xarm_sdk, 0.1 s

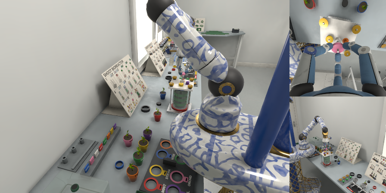R 289 -311 254, 0 0 -100, -20 -98 0, 28, tips 0 -23 147, 21 11 146, -16 10 145. Base. Camera 60 607 602, 40 -78 -48, -89 -45 -2
arm.set_servo_cartesian([288.9, -310.7, 253.8, -179.8, -0.2, -11.8])
arm.set_gripper_position(165)
arm.move_thumb(0.0, -22.9, 146.5)
arm.move_index(20.7, 11.4, 146.5)
arm.move_middle(-15.9, 10.0, 144.9)
base.move(0.0, 0.0, 0.0)

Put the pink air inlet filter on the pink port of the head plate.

arm.set_servo_cartesian([287.4, -311.1, 253.7, -179.8, -0.1, -11.7])
arm.set_gripper_position(74)
arm.move_thumb(0.0, -12.6, 142.3)
arm.move_index(10.2, -1.5, 140.4)
arm.move_middle(-13.4, 8.6, 143.9)
